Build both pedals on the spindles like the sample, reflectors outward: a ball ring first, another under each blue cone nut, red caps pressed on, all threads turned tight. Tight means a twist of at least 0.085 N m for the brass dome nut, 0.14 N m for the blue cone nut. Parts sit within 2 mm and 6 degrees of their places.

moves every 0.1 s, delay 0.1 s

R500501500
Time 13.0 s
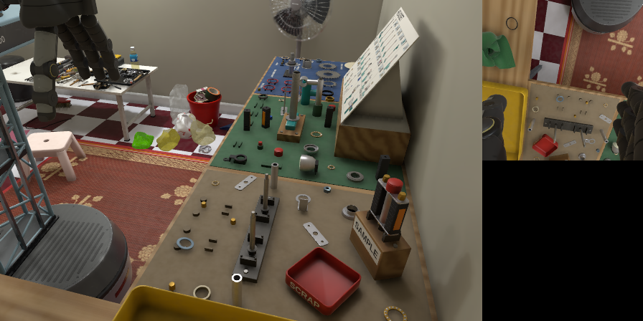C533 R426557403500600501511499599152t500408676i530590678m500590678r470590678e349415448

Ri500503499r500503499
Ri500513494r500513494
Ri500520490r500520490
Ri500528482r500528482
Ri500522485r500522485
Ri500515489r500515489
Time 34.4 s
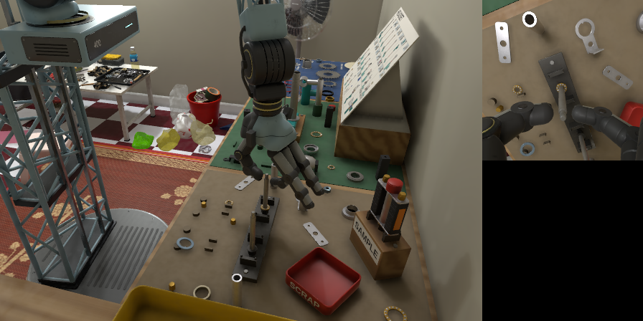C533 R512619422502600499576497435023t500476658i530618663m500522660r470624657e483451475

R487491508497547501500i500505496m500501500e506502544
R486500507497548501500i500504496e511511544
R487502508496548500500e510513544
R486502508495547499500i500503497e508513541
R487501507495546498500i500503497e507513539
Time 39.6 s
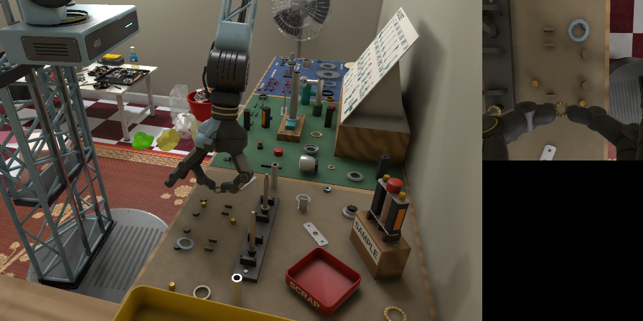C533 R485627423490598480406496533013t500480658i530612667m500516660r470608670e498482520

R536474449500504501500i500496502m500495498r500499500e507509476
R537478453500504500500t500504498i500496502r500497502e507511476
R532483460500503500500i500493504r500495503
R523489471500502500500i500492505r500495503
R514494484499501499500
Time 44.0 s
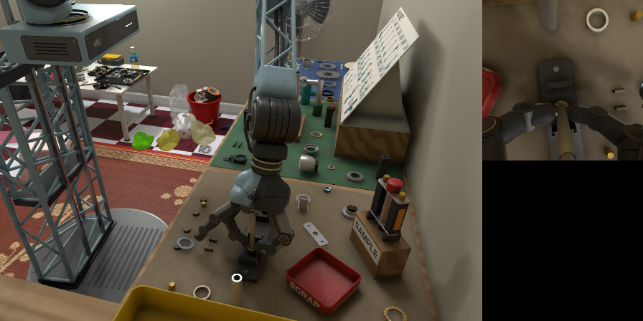C533 R504641389486597479409496541016t500478657i530609668m500517660r470611668e507507497

R500498500t500496500m500503500r500499500
R500488502500498500500t500498500i500506496m500503500r500506496
R502477505501496501500i500510493m500502500r500510493
R506466516503488502500t500501501i500511492r500511492e494471517
R510461528504478504500i500509493r500509493
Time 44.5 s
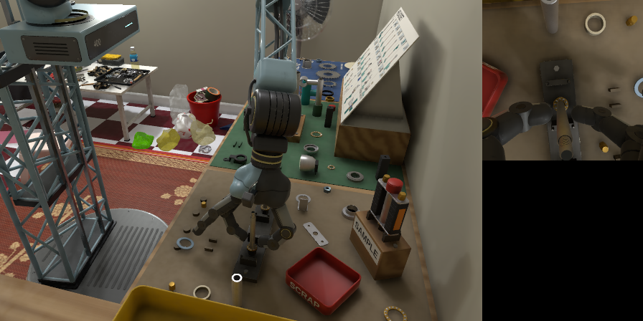C533 R504636390487597479408495539023t500475657i530614665m500522660r470615665e506502498

R516459542506467506500i500506495
R519461551507460507500t500499500i500504497m500501500r500503497
R521463555508456507500t500499500i500503498e478451536
R521463557508455507500
R521463557507455507500r500504497
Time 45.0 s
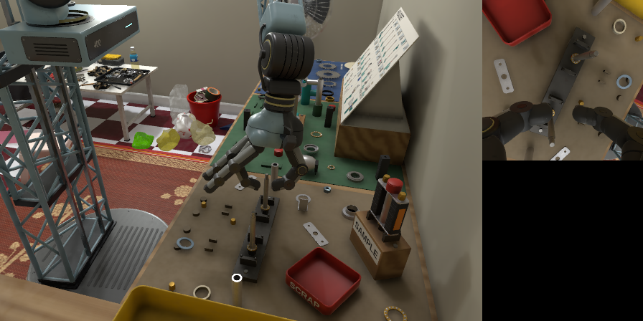C533 R513615412489598482404485478025t500475658i530625657m500523660r470622659e498479514

R521464556507455507500
R519464557507455507500r500503497
R517464557507455506500r500501499e467457521
R515463558507455505500
R512464558507455505500
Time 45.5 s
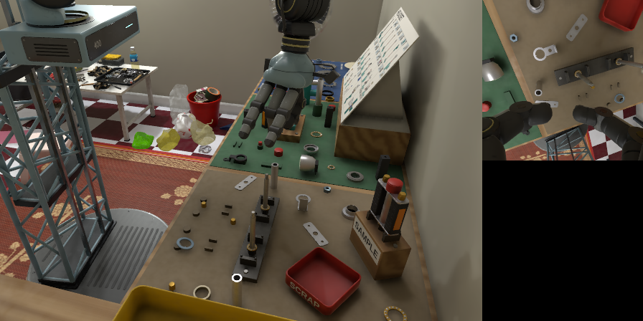C533 R523595442491599486455483413025t500475658i530624657m500523660r470625656e482454529

R509463558507455505500
R507463559506454505500
R504463560506454504500e458463505
R502464560506455504500
R499464559505455503500
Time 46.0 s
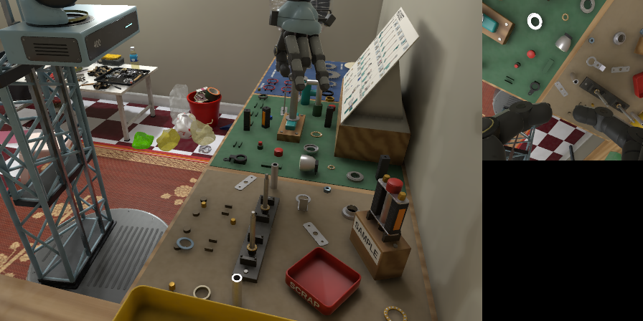C533 R528575474494599490538493408025t500475658i530624657m500523660r470625657e461433533

R497464559505455503500
R493464560505456503500
R492465560505456503500
R490465560504456502500
R488465559504456501500e464480489
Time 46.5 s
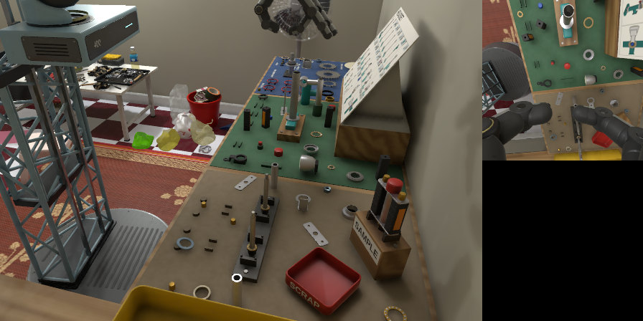C533 R525555506496600494594502466025t500475658i530624657m500523660r470625657e439417530

R486465559504457501500e467483490
R486466559504457502500
R487466559503457501500
R488468558503458500500
R489475552503462500500
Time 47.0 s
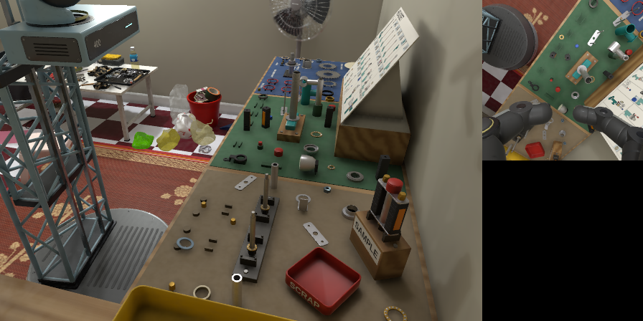C533 R519536537498600497589503545025t500475658i530624657m500523660r470625657e422408524

R490485543502468501500
R494501529502479501500
R496512516501489500500
R499512505501496500500
hold
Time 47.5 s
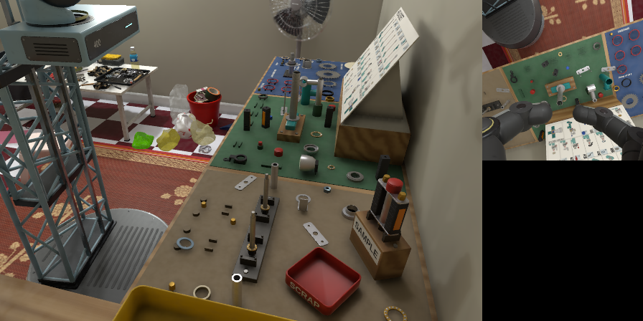C533 R514531557499600499557501582025t500475658i530624657m500523660r470625657e419407524

R500502499
hold
R501503500t500498500m500502500
R504510504t500495500m500505500
R509520510500499500500t500492500m500508500
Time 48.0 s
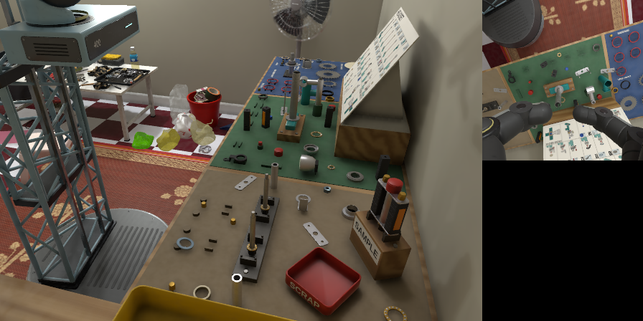C533 R514532557499600500556500583026t500474658i530624657m500523660r470625657e419407524

R516533518500498500500t500489501m500510501e523515524
R522544525500497500500t500488506m500512506e531522531
R525552529500497500500t500488512m500512512e537528533
R527555530500497499500t500488515m500510514e539532532
R527556530501497499500t500491513m500507512e538534531
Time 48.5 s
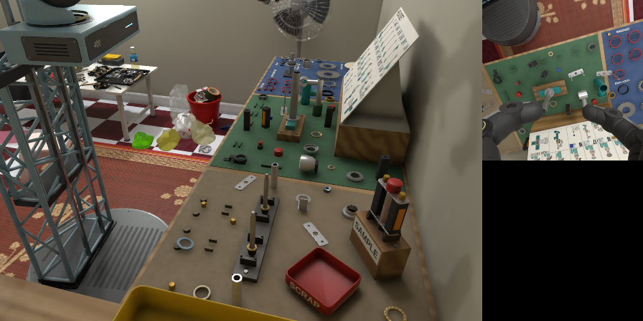C533 R523550567498600500553501585055t500460663i530624657m500539666r470625657e433416537

R527556531501497499500m500504507
R528556531501496499500t500498503m500502503
R528556531501496499500
R527556531501497499500
R527556531501497499500
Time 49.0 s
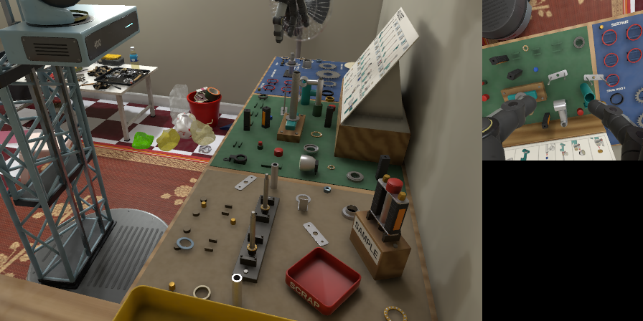C533 R537579583498600499547501588073t500450677i530624657m500547678r470625657e454438553

R527556531501497499500e529550523
R528555530501497498500e526552522
R525552529501497498500e523551518
R522546526501497499500e520548514
R517535520501497499500
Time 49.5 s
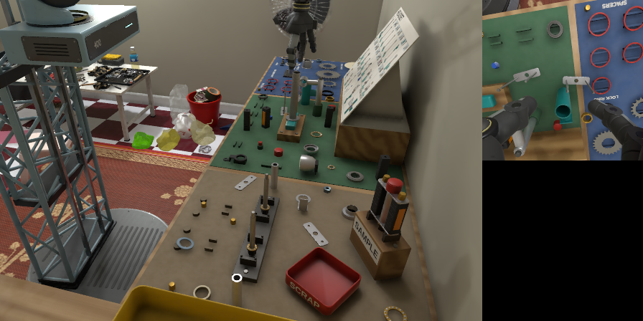C533 R552607599499600499543501590072t500451676i530624657m500547678r470625657e470466565

R512523513
R506511506
hold
hold
R500500500
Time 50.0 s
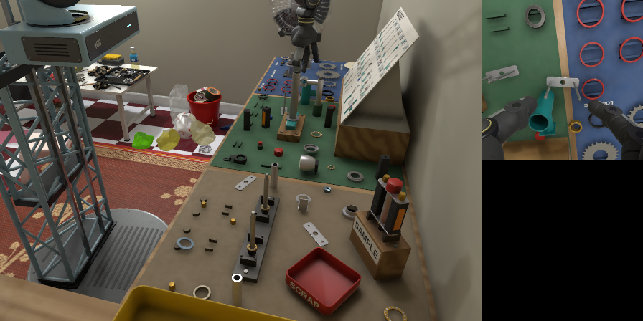C533 R557618605499600500540501591072t500451676i530624657m500547678r470625657e475478568

hold
hold
hold
R500500500
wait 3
R500508500
R499517500
R499524500
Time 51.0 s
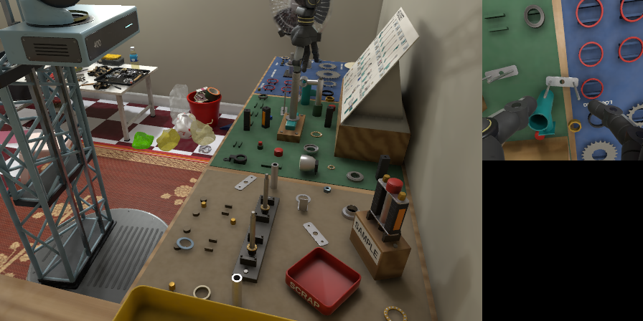C533 R557619605500600500540500591072t500451676i530624657m500547678r470625657e475478568

R500524500
R500520500
R500514500
R500507500
hold
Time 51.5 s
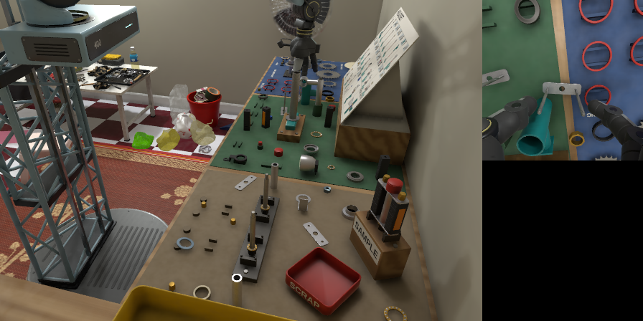C533 R557629605499600500541500591072t500451676i530624657m500547678r470625657e477485569

hold
Rt500502497m500498497
Rt500505493m500495493
Rt500505493m500495493
Rt500504493m500496493
Rt500504493m500496493
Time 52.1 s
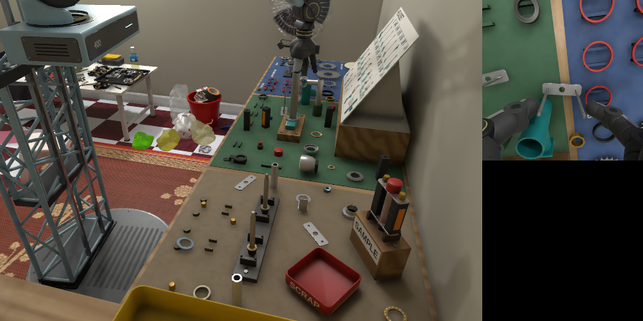C533 R557629605499600500541500591063t500456671i530624657m500542672r470625657e477486569

Rt500504493m500496492
Rt500502500m500499501
Rt500502504i500498502m500493502r500496504
Rt500505504i500494505m500487501r500493506
Rt500508502i500490508m500484497r500493506
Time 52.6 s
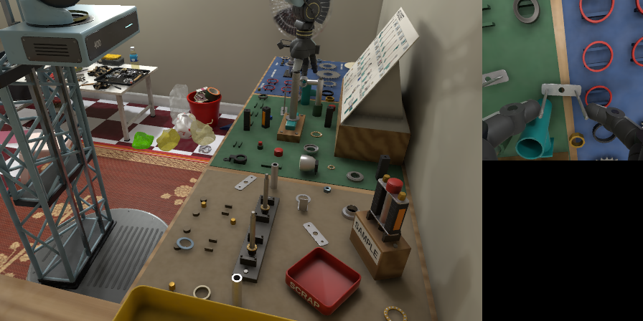C533 R557630605499600500541500591058t500459666i530624658m500540668r470625657e477486569

Rt500510498m500486494r500492506
Rt500511495i500492506r500492506
Rt500511495i500492505m500488495r500492506
Ri500492505r500492505
Rt500509497i500492505r500492505
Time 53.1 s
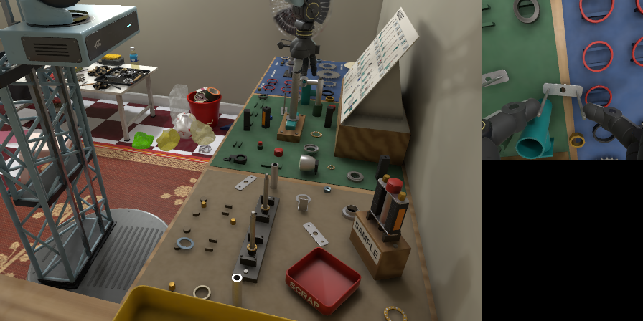C533 R557630605499600500541500591055t500459668i530612667m500537667r470613667e477486569

R500498500i500492505r500492505
R500489500i500492505r500492505
R500476500
R500457500
R500442499e485461495
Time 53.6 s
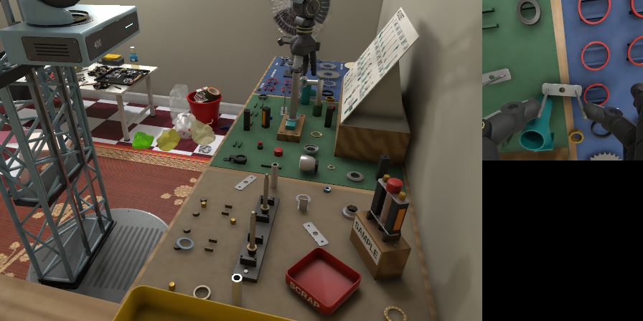C533 R557626605499600500541500591055t500459667i530601674m500538667r470602673e476482568

R500433497e482457493
R500433492e483458488
R501444474e488459480
R503458454500499501500e493462473
R504478437500498501500
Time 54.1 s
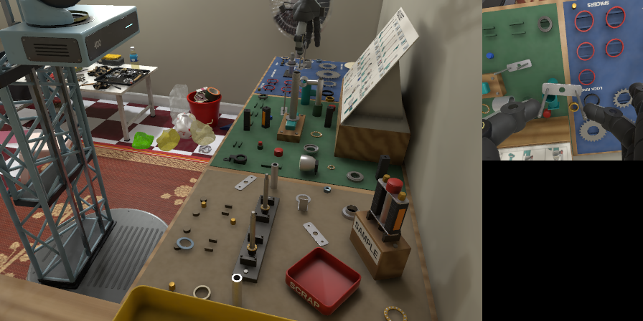C533 R557593601500600500540500591055t500459667i530599675m500538667r470600675e468461562

R504493430
R504501428499498500500
R504501429
R503501429500498501500e506486466
R502500428500498501500
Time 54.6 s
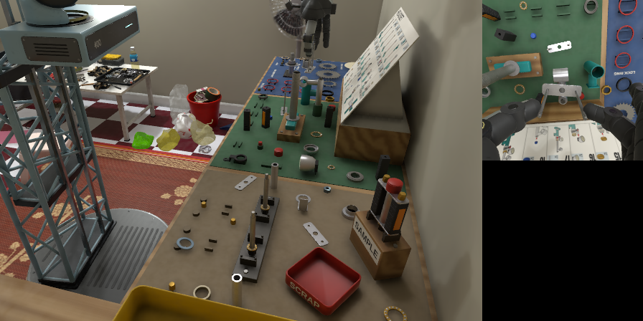C533 R559587566500600500537500593055t500459667i530599675m500538667r470600675e470447544

R499501428499498500500
R496500429499498500500
R492500429500498500500
R490500429500498500500e499487465
R486501430e497488468
